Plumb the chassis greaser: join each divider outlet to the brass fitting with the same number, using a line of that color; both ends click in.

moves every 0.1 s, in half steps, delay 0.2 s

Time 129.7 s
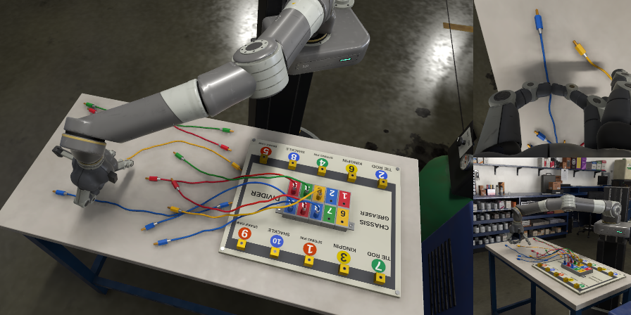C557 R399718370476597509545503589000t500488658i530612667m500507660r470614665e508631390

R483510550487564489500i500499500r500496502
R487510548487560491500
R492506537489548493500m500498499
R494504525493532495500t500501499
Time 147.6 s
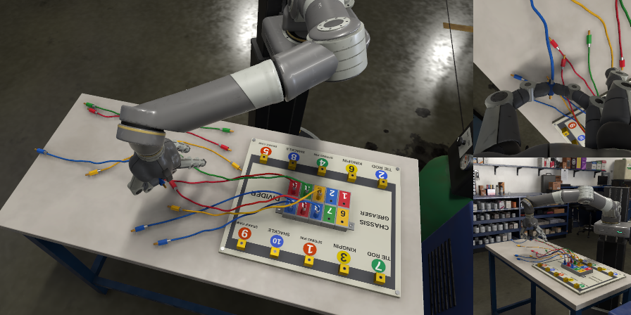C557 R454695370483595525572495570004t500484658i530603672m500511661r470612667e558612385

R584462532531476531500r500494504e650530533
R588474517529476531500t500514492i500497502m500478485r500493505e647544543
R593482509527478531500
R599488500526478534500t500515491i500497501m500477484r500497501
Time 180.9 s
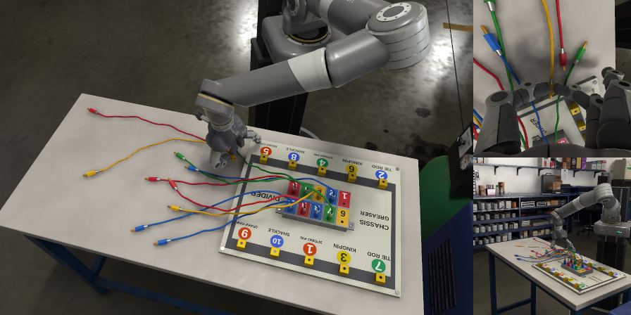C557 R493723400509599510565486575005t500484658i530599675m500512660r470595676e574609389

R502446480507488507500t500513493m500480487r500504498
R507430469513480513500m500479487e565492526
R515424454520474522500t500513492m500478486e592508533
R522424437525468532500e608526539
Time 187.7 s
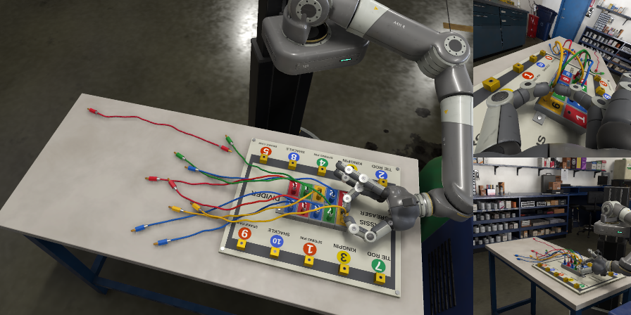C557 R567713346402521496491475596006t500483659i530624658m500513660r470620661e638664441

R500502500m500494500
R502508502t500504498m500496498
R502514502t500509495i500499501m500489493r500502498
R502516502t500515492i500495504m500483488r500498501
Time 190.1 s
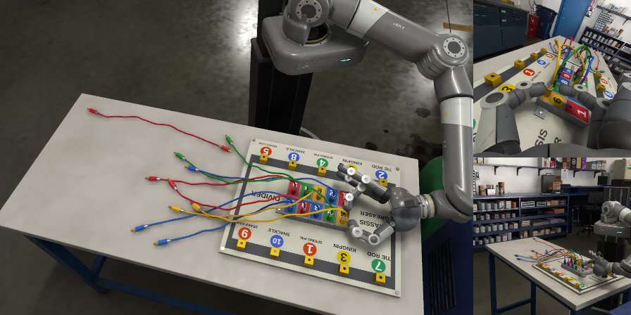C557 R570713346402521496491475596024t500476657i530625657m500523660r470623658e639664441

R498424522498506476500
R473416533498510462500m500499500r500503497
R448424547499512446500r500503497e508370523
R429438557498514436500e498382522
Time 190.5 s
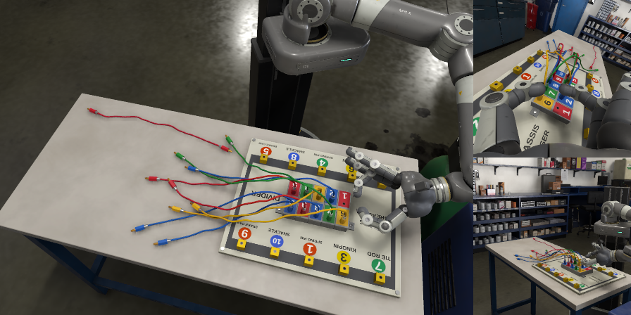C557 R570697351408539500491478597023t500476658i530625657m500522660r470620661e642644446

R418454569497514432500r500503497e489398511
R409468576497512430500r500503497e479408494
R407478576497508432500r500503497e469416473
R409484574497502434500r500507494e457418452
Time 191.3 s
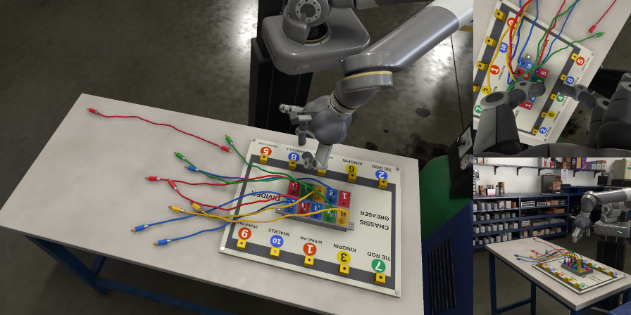C557 R536686381481598504479492598022t500476658i530625657m500522660r470624658e628602436

R437502555506438481500
R437504555505432491500
R437502555504430498500
R437502557502428502500
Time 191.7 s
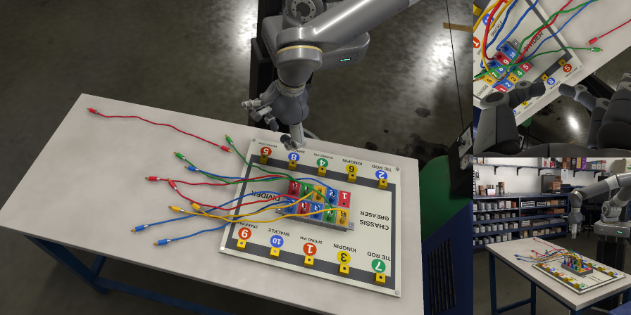C557 R520686395497600503432496573022t500476658i530625657m500522660r470625657e606579431

R437508557500428502500
R441516552500428502500
R445528548500428504500
R448540543500430504500
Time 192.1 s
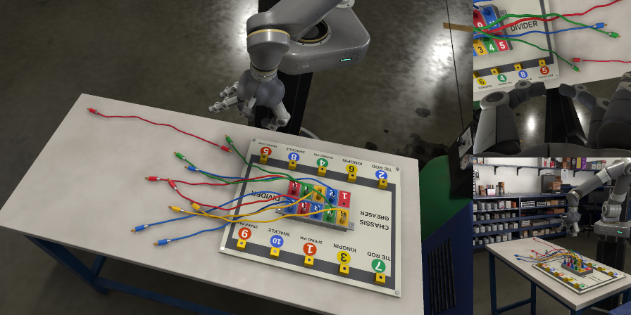C557 R507689407497600501404497527022t500476658i530625657m500522660r470625657e586563436

R455548537500440504500e422484486
R461554530500452504500e447510455
R467562529502462504500e454524438
R471568527500474502500e456538424
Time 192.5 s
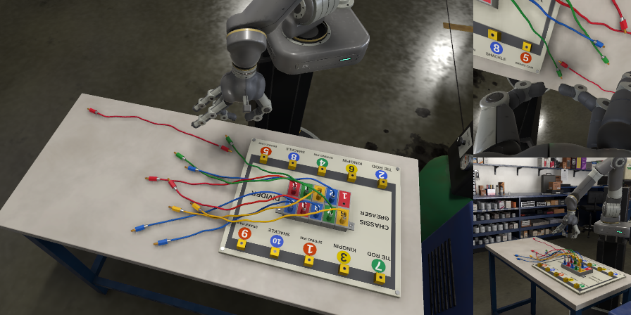C557 R498701415496600499401495485022t500476658i530625657m500522660r470625657e568559433

R474572523500484500500e458548418
R482570516500492502500e453544432
R489560509e455532454
R495540507e467520473
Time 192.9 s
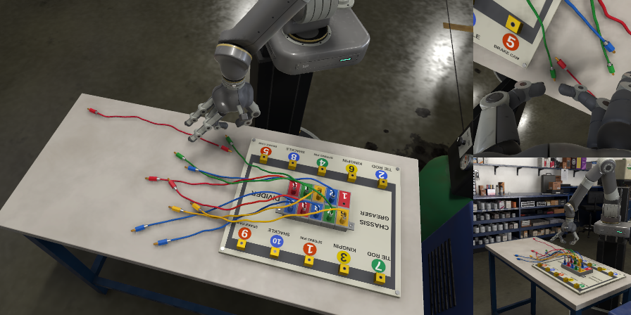C557 R493715419495600499404495474022t500476658i530625657m500522660r470625657e557568416

R496522504e480512486
R498510500
R500504500
hold
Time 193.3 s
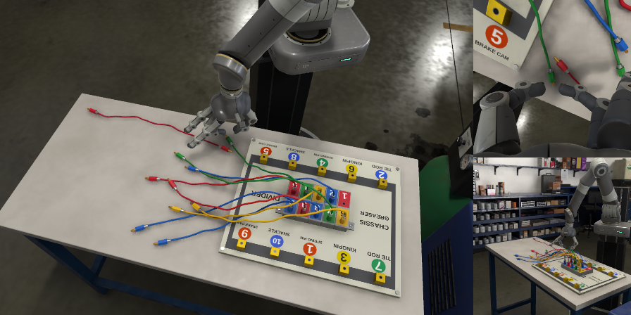C557 R492721420495600499404495474022t500476658i530625657m500522660r470625657e552571412

hold
hold
R500512496500506500500
R501526494500510500500
R501538494500510500500
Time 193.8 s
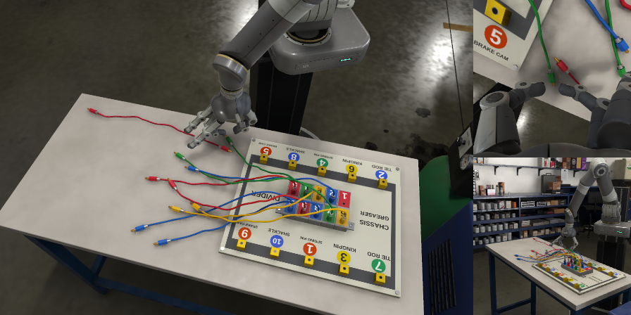C557 R492722420495600499403495476022t500476658i530625657m500522660r470625657e552572411

R502540496500508500500
R500530498
R500516498
R500506500
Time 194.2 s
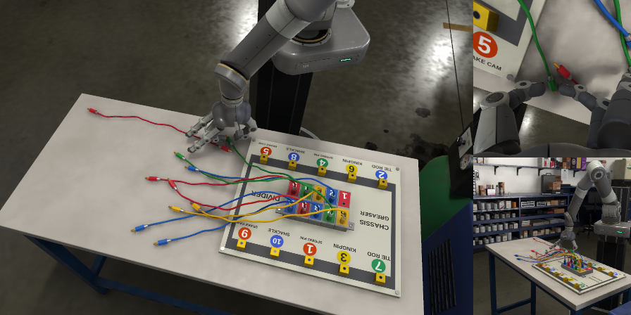C557 R492730419495600499402495481022t500476658i530625657m500522660r470625657e549579404

R500502500
hold
hold
Rt500504500m500496500
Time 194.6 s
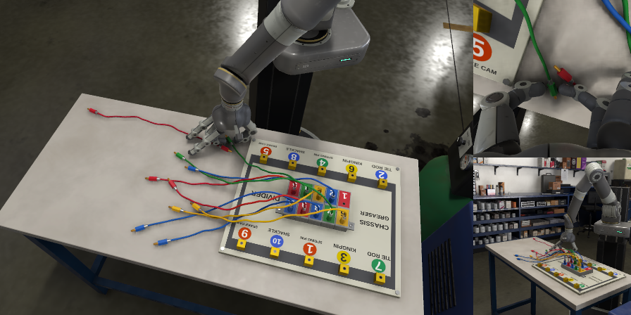C557 R492731419495600499402495481022t500476658i530625657m500522660r470625657e548580404

Rt500505500m500495500
Rm500495500
Rt500504500m500495500
Rt500503500m500495500
Rt500503500m500495500
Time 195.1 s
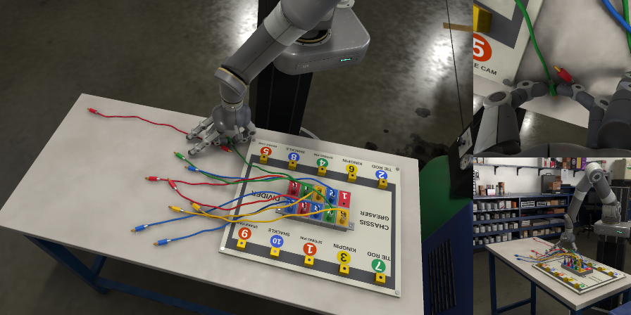C557 R492731419495600499402495481012t500481658i530625657m500516660r470625657e548580404

Rt500504500m500498500
Rt500501499i500499501m500497498r500499501
Rt500501498i500496503m500496497r500494505
R500494500i500495505m500495497r500493506
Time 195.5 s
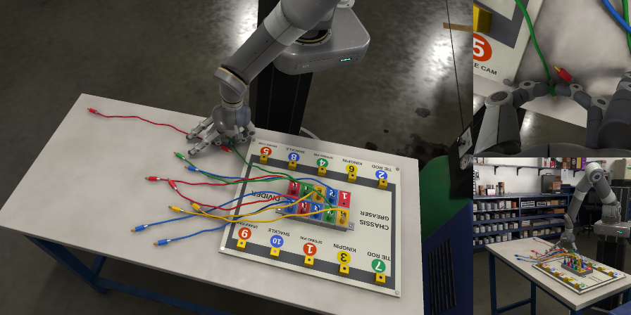C557 R492731419495600499402495481008t500483658i530625657m500514661r470625657e548579404

R500488500t500503499i500495505m500494498r500492506
R500478500t500503499i500492506r500492506
R500472502t500504499m500495498r500492506
R500472500t500505498m500493497r500492505
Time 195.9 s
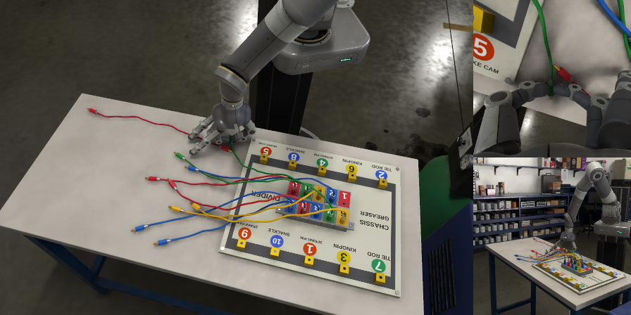C557 R492728419495600499402495481006t500483658i530619662m500512660r470616664e549577406

R500478500i500499500m500492496r500492505
R500488500t500506497i500502499m500491495r500492505
Ri500502499m500490495r500492505
Rr500492505
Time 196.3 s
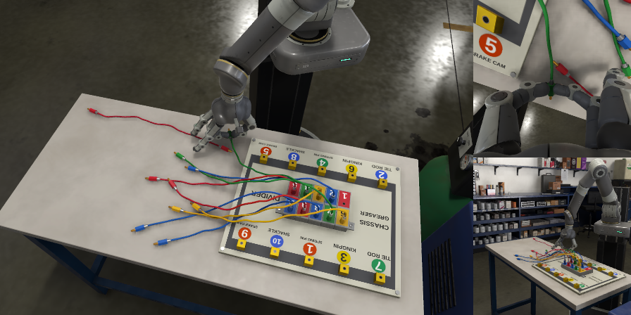C557 R492724419495600499402495481005t500483658i530607671m500512660r470606670e552574410

Rt500506497i500501499r500493504
R500498500t500508496m500488493r500496502
R500490498i500502498m500487493r500501499
R499478494t500509495i500501499m500486492r500505497
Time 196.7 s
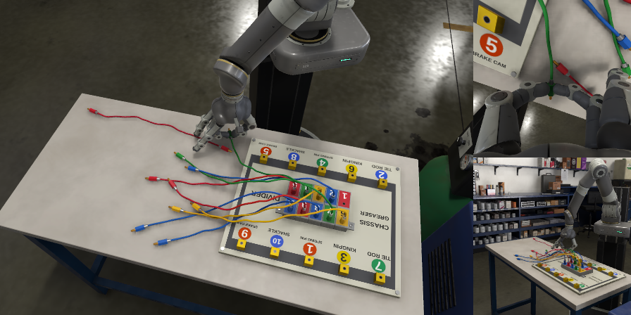C557 R492723419495600499402495481005t500483658i530608670m500512660r470598675e552573410

R501462490500496500500t500509495r500507496
R503446486498492498500t500510495i500498501m500485491
R505436473492484497500t500510494m500484490
R510432461485478495500e515452569
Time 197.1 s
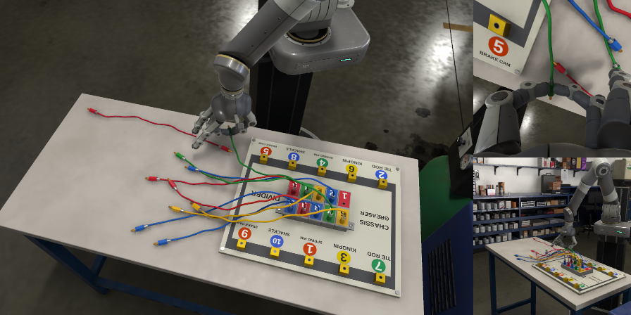C557 R493713416496600497403495477004t500484658i530608670m500512660r470604672e556568416

R514434444479474492500t500511494i500497501m500483490e496450577
R521440430473468487500i500497502m500482489r500499500e468454578
R522446417466466481500e452466563
R525448407464464478500t500512493i500497502m500480488r500498501e447482535
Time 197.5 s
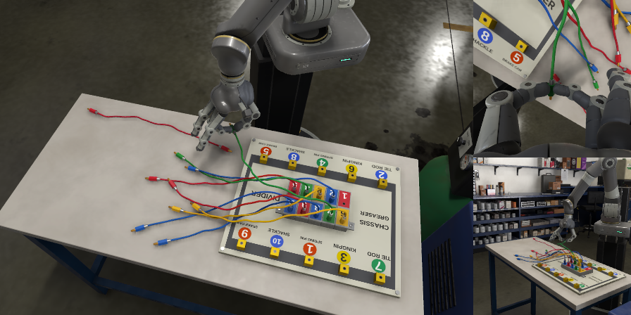C557 R497699402506598479410496457004t500484658i530605671m500512660r470604671e555557433

R526448403463464476500e450498505
R526450401463464472500t500513492m500479486r500498502e451512477
R526452401465464469500i500497501r500497502
R526454401467464467500t500514491i500497501m500478485
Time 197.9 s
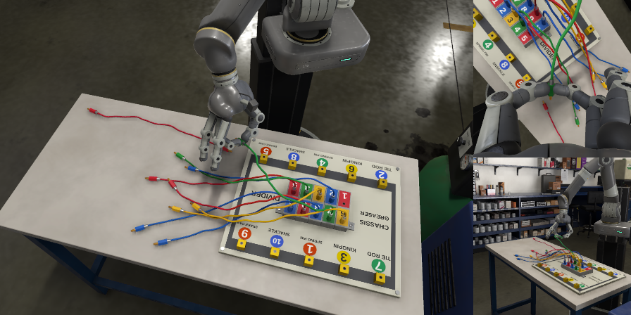C557 R502689383528588461422497437004t500484658i530603673m500512660r470603672e545556435

R532464400470466463500
R538476402472466461500t500515491i500498501m500477484r500497501
R546492401474466460500
R552504402476466458500t500515490i500497502m500475483r500497501
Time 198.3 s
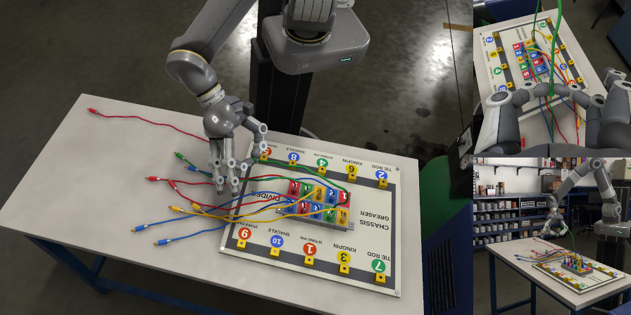C557 R511680359563564457445499417004t500484658i530599674m500512660r470599674e533565423

R560516401480468458500
R564522401484470461500t500516490i500497501m500475482r500498501e446602425
R567524405489474469500e469598433
R569526409492482477500e488588443
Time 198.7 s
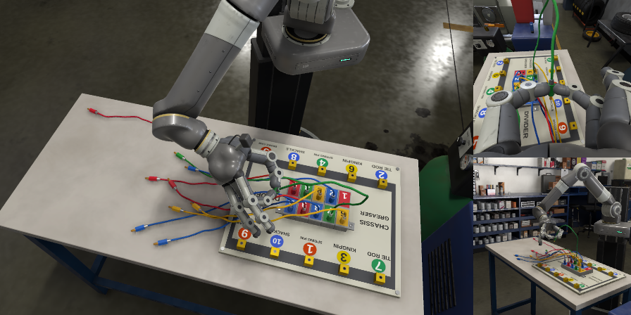C557 R523682340586540468465500406004t500484658i530597675m500512660r470597675e519584406

R576528420495490486500e513566452
R582532431497496492500e534546460
R591538447
R594546460i500499501r500499501
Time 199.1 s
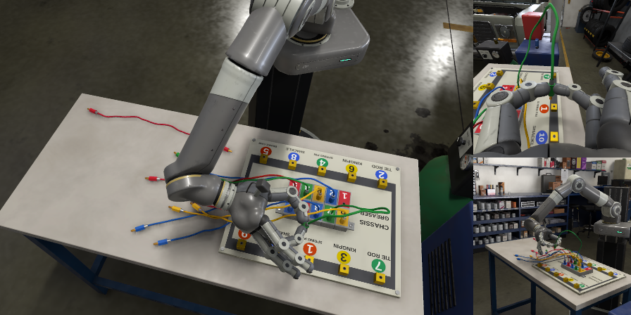C557 R540687322593529477476500403004t500484658i530595676m500512660r470596676e521600395

R595548470
R596548474
R594546476
R590542479
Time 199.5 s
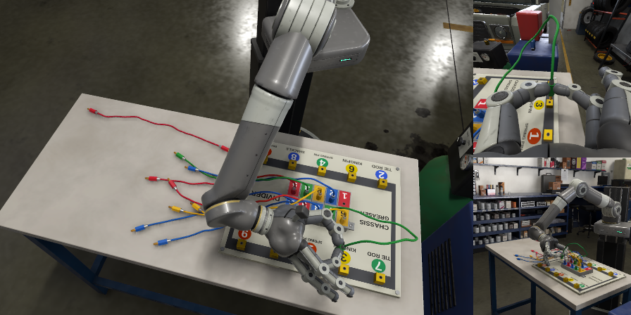C557 R560697315593529477475500403004t500484658i530595676m500512660r470595676e531605390

R582536480e553520485
R577530482
R567528483
R553530487
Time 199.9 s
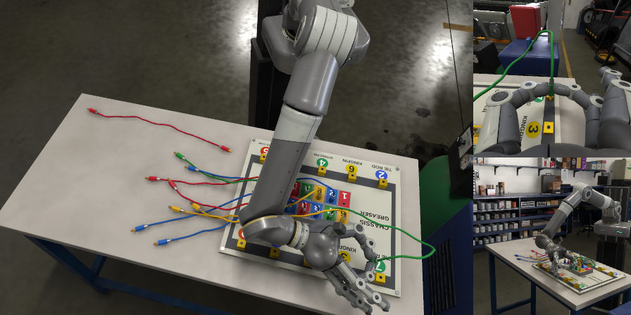C557 R581705310593529476475500403004t500484658i530595676m500512660r470595676e542610386

R537528490
R524526496
R512518497
R504514500
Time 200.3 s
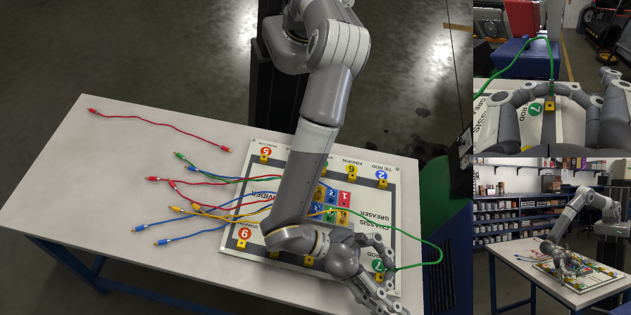C557 R588711308593529476475500403004t500484658i530594676m500512660r470595676e546615384

R500508500
hold
hold
hold
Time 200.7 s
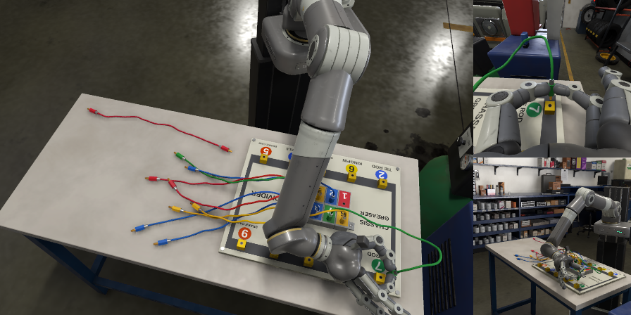C557 R588713308593529476475500403004t500484658i530594676m500512660r470595676e546617384

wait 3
R496508502
R492516505
R494518503
R498514500
R498512502
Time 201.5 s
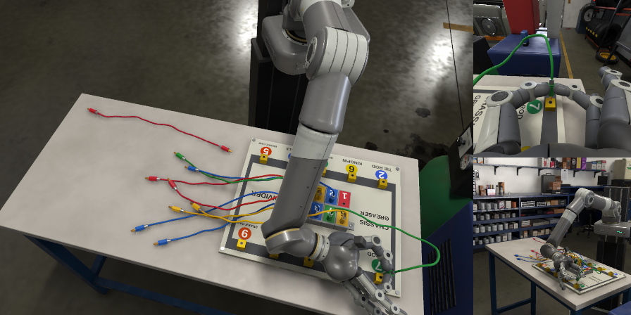C557 R587715308593529476475500403004t500484658i530594676m500512660r470595676e545618383

R498510502
R496506500
R494504501
R490506503
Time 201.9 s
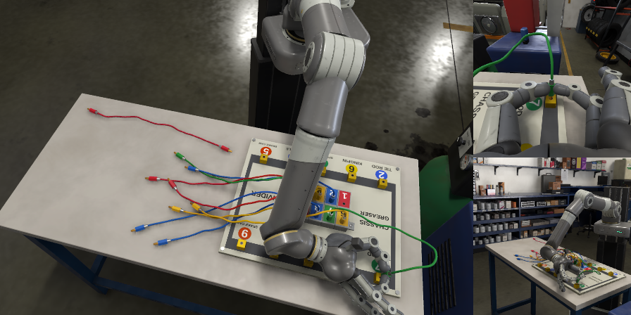C557 R587717308593529476475500403004t500484658i530594676m500512660r470595676e545620383

R488508503
R486510503
R490510503
hold
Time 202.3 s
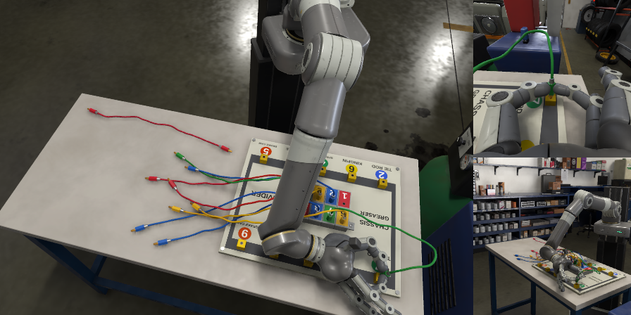C557 R585718309593528476475500403004t500485658i530594676m500512660r470595676e544621383

hold
R500506502
hold
hold
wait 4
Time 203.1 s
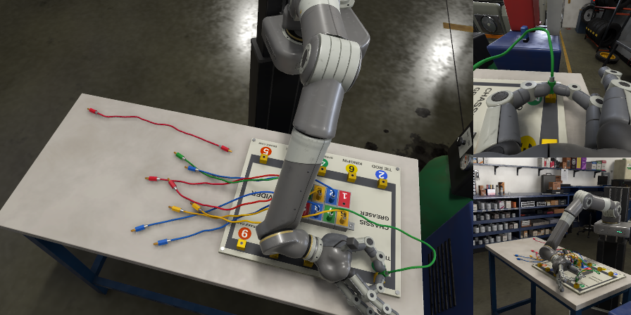C557 R585718309593529476474500403004t500485658i530594676m500512660r470595676e543621383

R500494502
R502482500
R512478495
R521482494
R519490494e520496500
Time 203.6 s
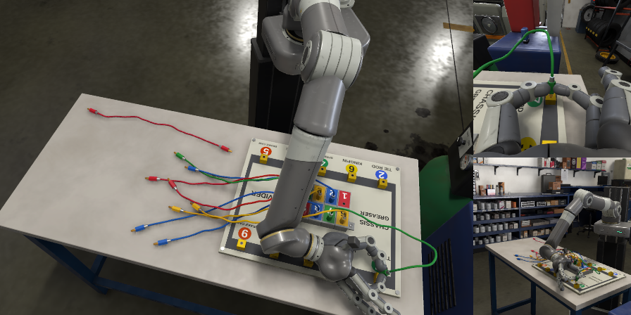C557 R586715309593529476474500403004t500485658i530594676m500512660r470595676e544619383

R510494497e514498501
hold
hold
hold
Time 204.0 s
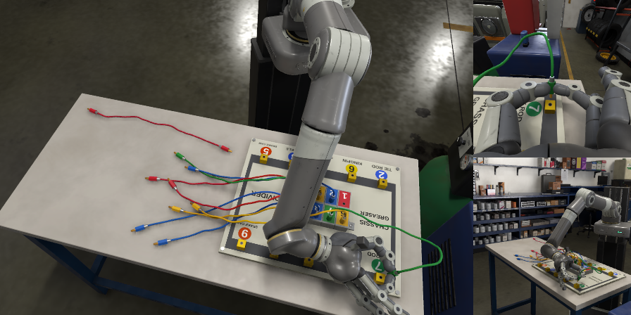C557 R589714308593529476475500403004t500485658i530594676m500512661r470595676e547618383

hold
R494508503
R488516503
R490518503
R496516502
